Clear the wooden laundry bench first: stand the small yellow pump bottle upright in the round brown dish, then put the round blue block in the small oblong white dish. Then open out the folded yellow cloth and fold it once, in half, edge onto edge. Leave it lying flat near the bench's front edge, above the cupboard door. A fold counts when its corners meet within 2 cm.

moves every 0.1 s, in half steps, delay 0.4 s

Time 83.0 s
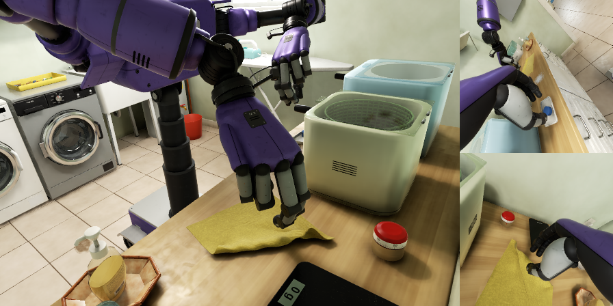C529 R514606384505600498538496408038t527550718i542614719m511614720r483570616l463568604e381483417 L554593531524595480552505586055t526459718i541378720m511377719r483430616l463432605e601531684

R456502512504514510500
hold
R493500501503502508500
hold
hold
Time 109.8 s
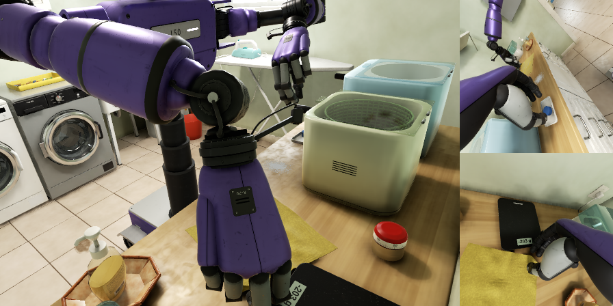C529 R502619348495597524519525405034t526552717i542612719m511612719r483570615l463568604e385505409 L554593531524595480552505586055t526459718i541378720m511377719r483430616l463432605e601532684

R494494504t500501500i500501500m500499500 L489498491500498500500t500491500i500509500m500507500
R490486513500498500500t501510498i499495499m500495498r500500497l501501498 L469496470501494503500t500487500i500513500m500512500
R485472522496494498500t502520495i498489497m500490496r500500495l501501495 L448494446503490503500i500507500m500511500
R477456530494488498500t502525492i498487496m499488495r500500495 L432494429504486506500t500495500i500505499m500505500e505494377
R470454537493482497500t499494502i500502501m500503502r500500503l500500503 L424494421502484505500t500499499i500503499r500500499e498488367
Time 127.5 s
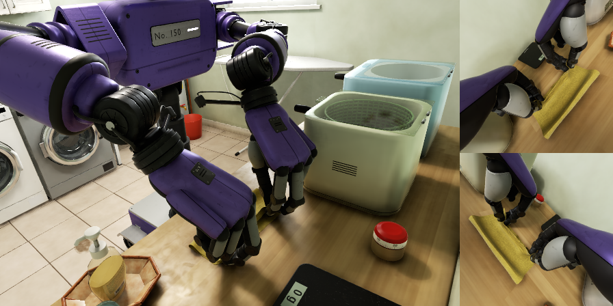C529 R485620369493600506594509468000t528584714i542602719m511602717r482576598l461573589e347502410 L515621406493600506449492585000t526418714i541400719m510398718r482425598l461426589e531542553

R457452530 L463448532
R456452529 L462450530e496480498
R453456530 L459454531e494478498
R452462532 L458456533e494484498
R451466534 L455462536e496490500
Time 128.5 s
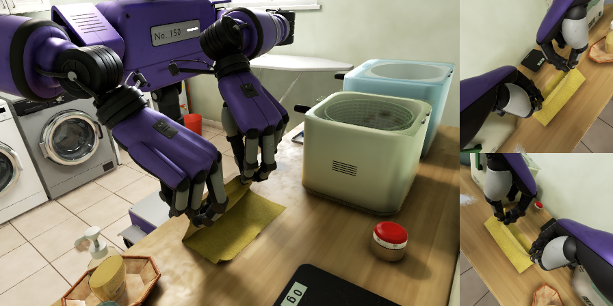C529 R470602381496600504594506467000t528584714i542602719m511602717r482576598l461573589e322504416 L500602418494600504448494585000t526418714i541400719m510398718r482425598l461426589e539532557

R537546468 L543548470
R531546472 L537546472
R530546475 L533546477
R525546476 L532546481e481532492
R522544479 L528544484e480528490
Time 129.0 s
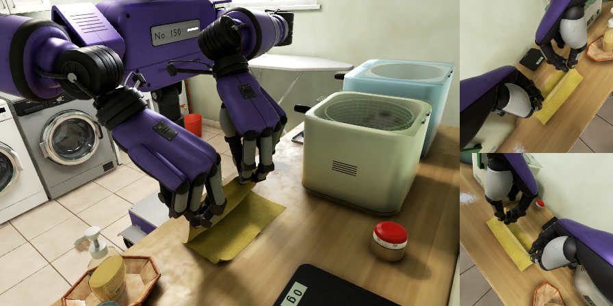C529 R471606380493600506594509468000t527584714i542602719m511602717r482576598l461573589e326502415 L501605417493600506449491586000t526418714i541400719m510398718r482425598l461426589e536534556

R515536485 L521536487
R509530489 L514528493
R502516494 L507516499
R496506498
hold
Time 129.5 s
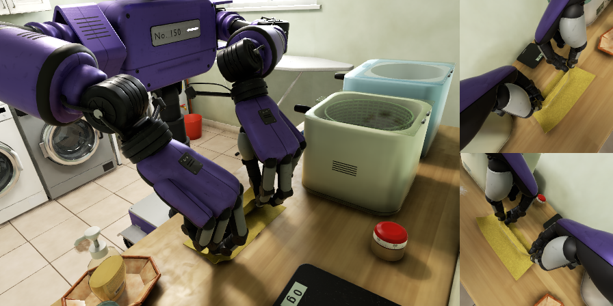C529 R480618372491599507594511468000t528584714i542602719m511602717r482576598l461573589e341501411 L510618410492599507449490586000t526418714i541400719m510398718r482425598l461426589e532540553

hold
R496504498t503525489 L502500501
R498504499t502515493i497489496m500494496r500499502l501499502 L504496500t503484493i498511496m500509496r500501502l501501502
R499502497t500489500i499502499m500504499r500497507l502496505 L504494502t502509500i499497499m500497499r500500506l502504508
R500502496t499469503i500512501m500512502r500498510l502496512 L504496502t501530503i500486500m500488501r500506511l501502509
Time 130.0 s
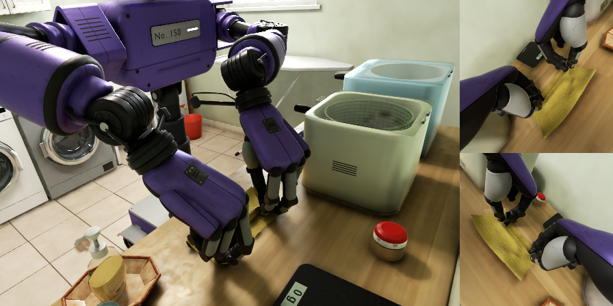C529 R482621371493600506594509468000t528584714i542602719m511602717r482576598l461573589e343502411 L512622408493600506449491585000t526418714i541400719m510398718r482425598l461426589e531543553

R500500496t499464504i500514501m501514503r500497514l502497513 L503496499t500534504i500484501m500486502r500503508l501503511
R501498498t499471503l501499509 L501496498t499527503i501487501r500501505
R503494499t499489501r500497506l501500503 L501494498t500510501r500500504l501502505
R503494499m500501500r500499503l500500501 L504494500t500502500i500499500
R503496499t500501500 L504496500r500500504l501500502e481500494
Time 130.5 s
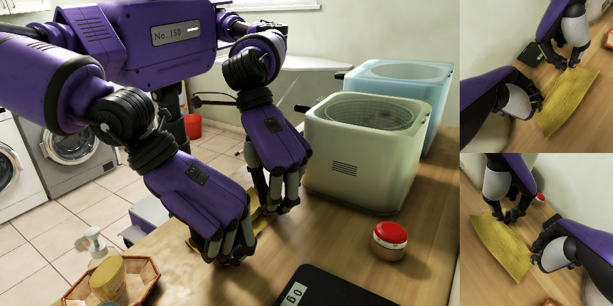C529 R483621370493600506594509468006t527574714i541605718m511606717r483573604l462569595e344502410 L513621408493600506449492585006t527427715i541396718m511394717r483427605l462430596e531543553

R503498497i500499500 L504498500r500500504e480492492
R502496496 Le480492492
R501494498 L502492501
R500498500 L503494503
R500498500
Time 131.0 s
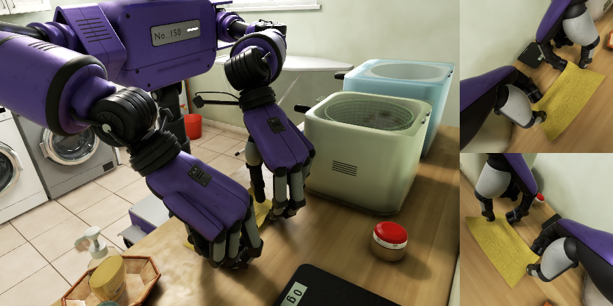C529 R484621369493600506594509468043t526547718i541617719m511616719r483570616l462568604e346502410 L515621406493600506449491585043t526453718i541384719m511384719r483429612l463432604e530541553

hold
L498498504
hold
hold
R489482511498500499500 L491482511498500499500
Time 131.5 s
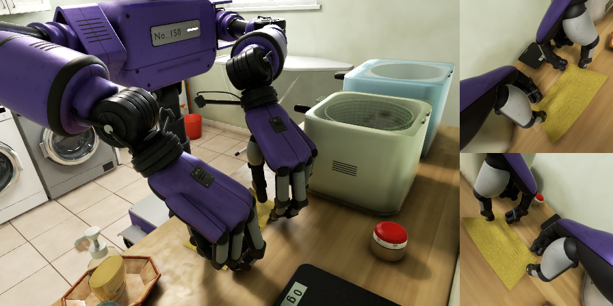C529 R485621368493600506594509468042t526548717i541616719m511616719r483570616l462568604e347502410 L516621406493600506449492585043t526453718i541384719m511384719r483429615l463431605e530539552

R481466520 L483466521
R471466538495500496500 L471468540496500494500
R465482553492500493500 L461484553493500491500
R464508550494500493500 L462508549494500493500
R471520540498500495500e486518498 L471522538499502497500
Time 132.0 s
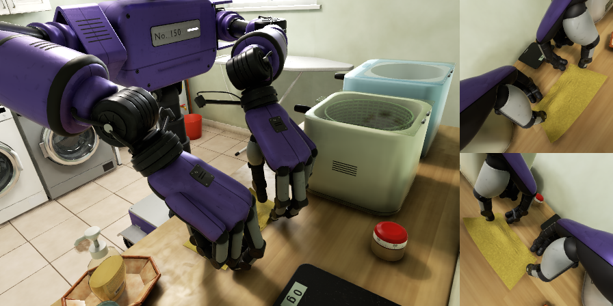C529 R485620368493600505594508468042t526548717i541616719m511616719r483570616l462568604e346502410 L515620406493600505449492585043t526453718i541384719m511384719r483429615l463431605e531538553

R479528524500498500500 L482530523504502500500
R487530510 L491530511
R494518504 L496516505e483536489
hold
L498498504
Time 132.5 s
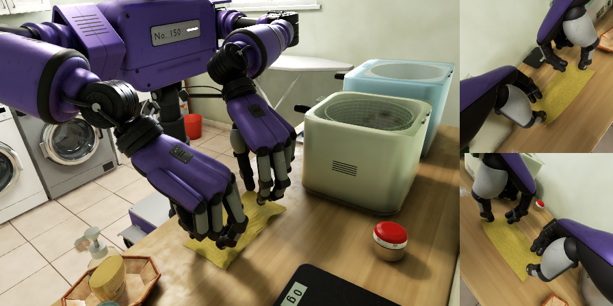C529 R478617379501600499594499467042t526548717i541616719m511616719r483570616l462568604e330503414 L508618417501600497448503585043t526453718i541384719m511384719r483429615l463431605e544536560

hold
R497498503
hold
hold
R497500503 L497500503
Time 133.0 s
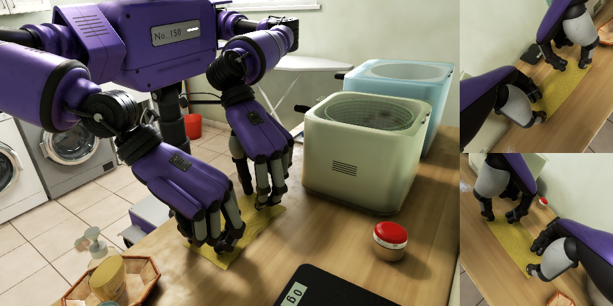C529 R477622380500600500595500468042t526548717i541616719m511616719r483570616l462568604e330504413 L507622418500600500448500586043t526453718i541384719m511384719r483429615l463431605e543540559

R497502503 L497502503
L497504501
R497502501 L499502502
hold
hold
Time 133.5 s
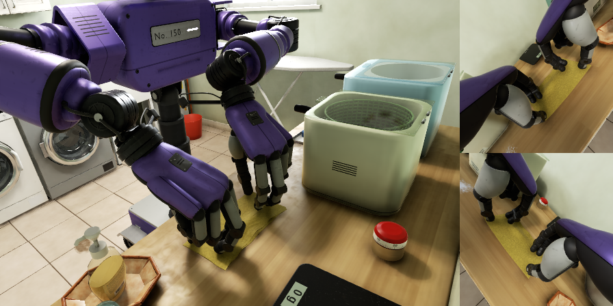C529 R477622380500600500595500468042t526548717i541616719m511616719r483570616l462568604e330504413 L507622418500600500448500586043t526453718i541384719m511384719r483429615l463431605e543540559

Lt500499500
Ri500501500
Lm501500500
R495502507t500501501m499500501 L498500506
R492502525 L496502524
R491502544 L493502543
R492504555 L494502556
R495504559t501498500 L496502557t500501499
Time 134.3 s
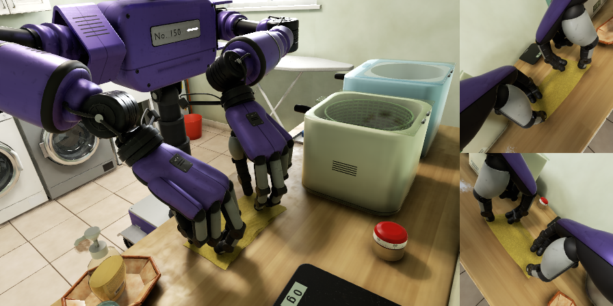C529 R477622380500600500595500468042t526547717i541616719m511616719r483570616l462568604e331504413 L507622418500600500448500586042t526452718i541384719m511384719r483429615l463431605e543540559

R498504558m501500500 L501504556m499500500
R500504558t502498500 L503504555
R504504560t502498500 L507504557
R506504559 L508504555t500499500i500502499m500502499r500500499l500500499
R507504552m500501499 L509504551t500494499i500504499m500504499r500500495l500499496
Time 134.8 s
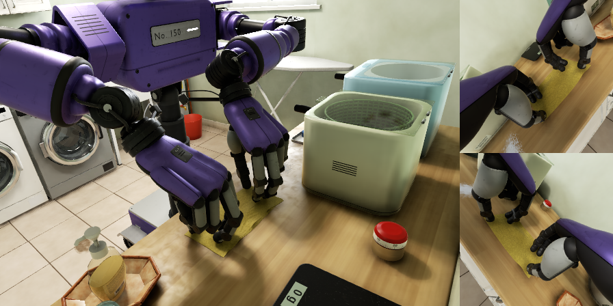C529 R476622390500600499594500467041t525549718i541616719m510616720r483570616l462568604e328504414 L506623429501600497448503585041t526451717i541384719m512384719r483429615l463431605e552540566

R505506545 L509504542t501489498i499506499m500506498l501499495
R501506529 L505504524t500489498i499506499m500506498r500500495l502499496
Lt500494499m500504499r500500495l501499496
R497504503 L497502501t499501501i500501500m500501501r500499495l501499496
Rt502498501m500500501 Lt499504502r499499495l500499496
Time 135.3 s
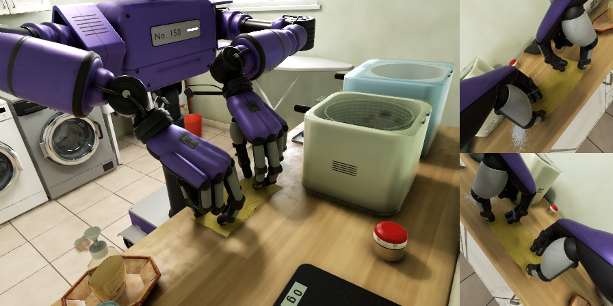C529 R478622405500600499594500467042t526548718i541616719m511616719r483570616l462568604e330502414 L508623443500600497448503585037t527449716i541386719m511385718r483429614l462431603e562541574

Lt499505502i501499501m500499501r499499495l500499496
Lt500504501r499499496l500499496
Lm500500501r500498498l500500499
Lt500503501r500499502l501501502
Lr500500504l501502504
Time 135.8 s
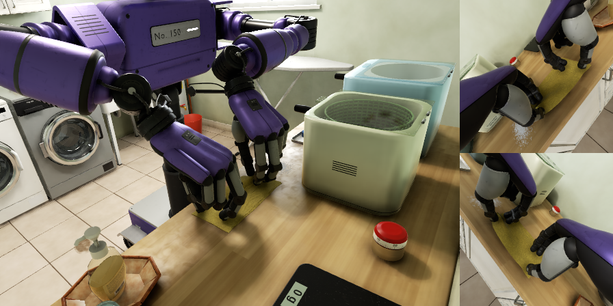C529 R479622408499600499595500468042t526548717i541616719m511617719r483570616l462568604e331501414 L509623446500600499448501585025t527442716i541391718m511391718r483429606l463429596e564542576

Ri501500501 Lt500503501i500499501m500498501l501501503
Rm500499500 Lt500506501i500495501m500495501r500501503l500501503
L496502505t500510501i500491501m500491501r500501508l500501503
Rt501499500 Lt500510501i500490501m500490501r500501508
L497502503t500509500i501492500m500491500r500500507l501500503
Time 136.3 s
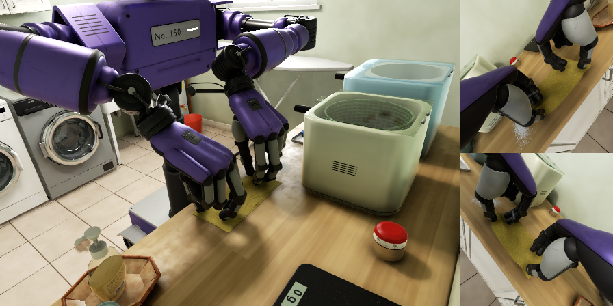C529 R479622408499600500595500468042t526548718i541616719m511616719r483570616l462568604e332501414 L509623446500600499448501586028t527445717i541390719m511391718r483428605l462430595e564541575

Rm500501500 L498502504t500506500i501494500m500494501l501500503
Lt500505500m500495501l501500503
Ri500500499 Li500497500l500500503
L497502503t500504500l501501502
Ri499501499 Lt500502500
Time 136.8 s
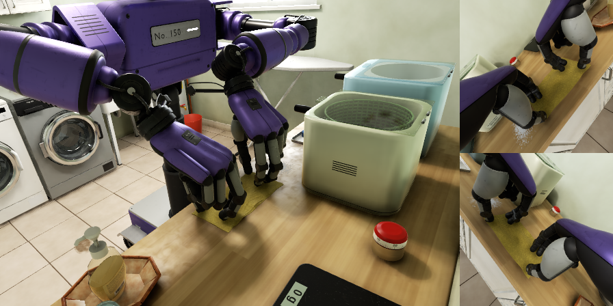C529 R479622408500600500595500468042t527547718i542616720m511615719r483570616l462568604e331502414 L509623447500600499448501586046t526454718i541382719m511382719r483430614l462431600e564541575

Ri499501500 Lt500494500i499503500m500502500r500500498l501500499
R496502500 L497498501t501486498i499507499m500506499r500500495l501499496
R496488500t501500500 L497480501t501479495i499511498m500510497l501499495
R495470502 L496458505t501485497m500508498r500500495l501499496e502484501
R490452503t499500500 L492440519500504500500t499512502i501495501m500495501r499500504l500501503e510472508
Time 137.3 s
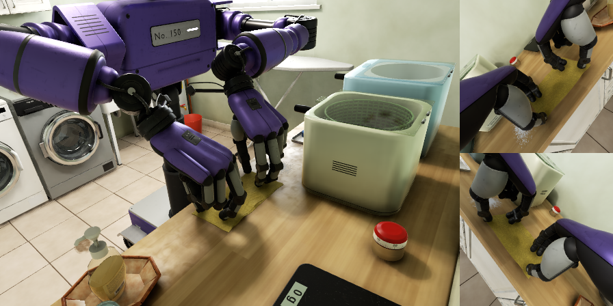C529 R479622408500600500595500468042t527547718i541616719m511616719r483570616l462568604e331501414 L509623447500600499448501586052t526457717i542378719m511379719r483429616l463432604e564541576

R481446503499502497500 L486434535498508499500t499518504i501492502m500492503r499500504l500502504e521474522
R476454505 L483448543496508498500
R481480503 L489476526r500500502l500500502
R504508500500500500500 L504510491502498501500
hold
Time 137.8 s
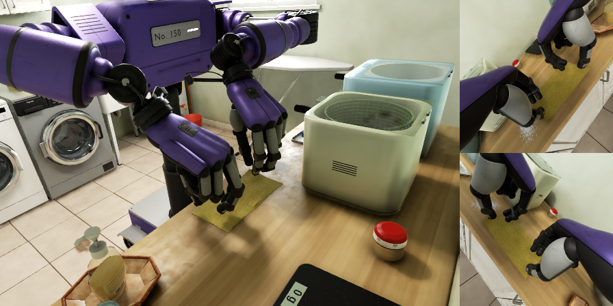C529 R478615408501600499595499467043t527547718i541617719m511616719r483570616l462568604e328501415 L508613449500600499450501587036t527446716i541384718m511384718r483430613l463431601e565536576

hold
hold
hold
R480484501498502499500 L491486522499504497500
R460472499500504500500 L485472548499510497500
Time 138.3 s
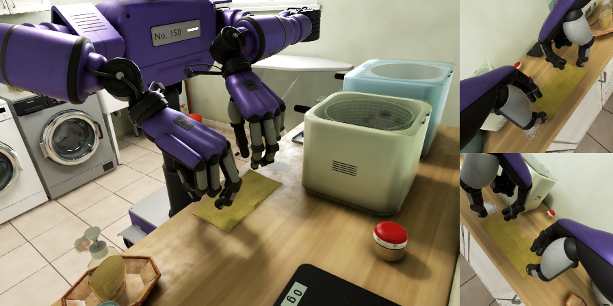C529 R477614408502600499594498467043t526547718i541617719m511616719r483570616l462568604e324502416 L508611451500600498451502587050t526456717i542380719m511380719r483430616l462432604e567534579

R438450505501504498500 L477450573494514498500e538480544
R429438505499506497500 L474442584494516498500
R428442501500506500500 L487450585499518497500
R429450499501504503500 L496460585503518499500
R431450500502504505500 L508466585504516500500
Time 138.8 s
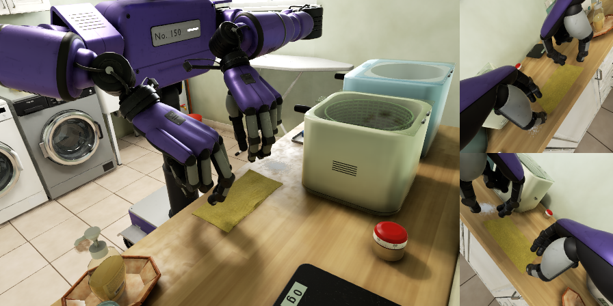C529 R471608408503600499594497465043t526547718i541617719m511616719r483570616l462568604e318505418 L505606458502600495456505589050t526456717i542380719m511380719r483430616l462432604e570533582

R429446503501504507500 L514466588504516500500e550494579
R436452504501504507500e494512504 L521468591504518502500e550492590
R449464503e499474497 L526472595506518502500e551500603
R470478505503500510500e510442487 L525474586504514502500e546502594
R488490504 L522482567504512500500
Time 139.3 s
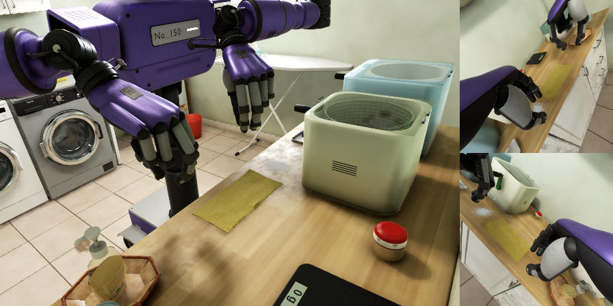C529 R454593408510599497591490460043t526547718i541616719m511616719r483570616l462568604e294539427 L504593481504599489470512595050t526456717i542380719m511380719r483430616l462432604e583526599

L511490541506508500500
L503496514
hold
hold
hold
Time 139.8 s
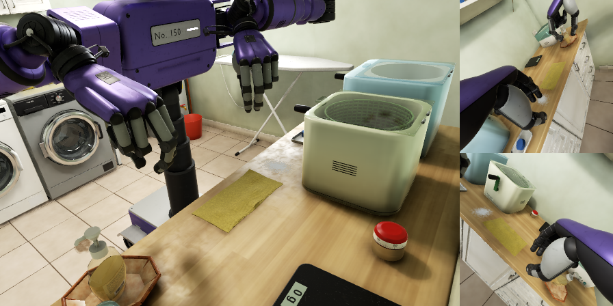C529 R445586409508600497590491457043t526547718i541617719m511616719r483570616l462568604e290555431 L510586503503599486484514598050t526456717i542380719m511380719r483430616l462432604e595524624

hold
L497498503
hold
hold
hold
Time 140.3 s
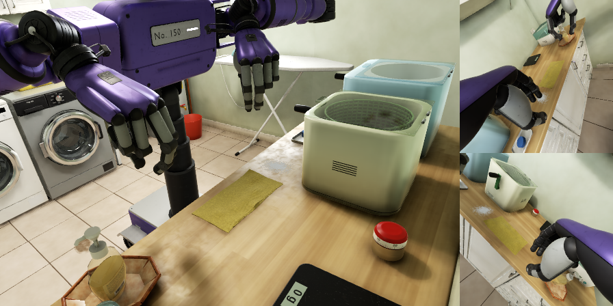C529 R445586408506600497590493458043t526547718i541617719m511616719r483570616l462568604e291551430 L510586504502599489485511598050t526456717i542380719m511380719r483430616l462432604e595523626

hold
L497498501
hold
hold
hold
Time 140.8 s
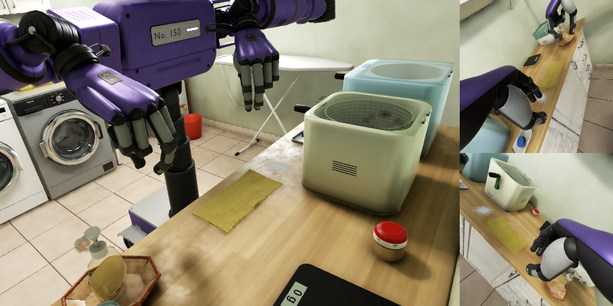C529 R445586408506600497590493458043t526547718i541617719m511616719r483570616l462568604e291551430 L510586504502599489485511598050t526456717i542380719m511380719r483430616l462432604e595523625

hold
hold
hold
hold
hold
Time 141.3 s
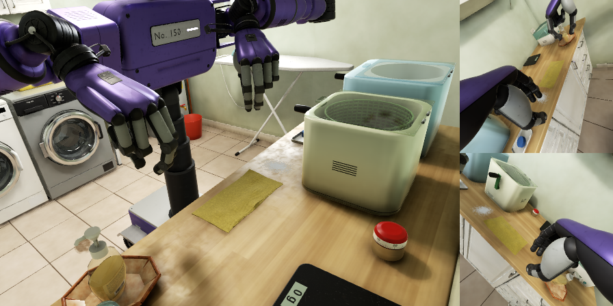C529 R445586408506600497590493458043t526547718i541617719m511616719r483570616l462568604e291551430 L510586504502599489485511598050t526456717i542380719m511380719r483430616l462432604e595523625

done
